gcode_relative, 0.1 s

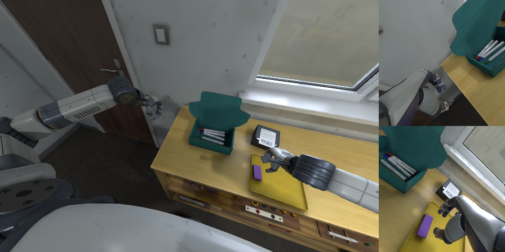R 443 -236 106, 0 1 -100, 100 -2 0, 35, tips 15 22 124, 24 72 125, 6 72 125, -10 40 66, -21 39 60. L 512 313 191, 0 0 -100, -99 17 0, 26, tips 15 -26 124, 23 -67 125, 6 -68 125, -10 -40 66, -22 -39 59. Base. Camera 124 22 629, 63 19 -75, 29 -96 0

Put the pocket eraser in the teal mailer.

T1 G91 G1 X0.1 Y1.2 Z-7.1 A0.0 B0.0 C0.5 S85.3
T1 M100 (thumb) 0.0 -3.8 0.0
T1 M100 (index) 0.1 3.7 0.2
T1 M100 (middle) 0.0 4.2 0.2
T2 G91 G1 X0.0 Y0.0 Z0.0 A0.0 B0.0 C0.0 S26.3
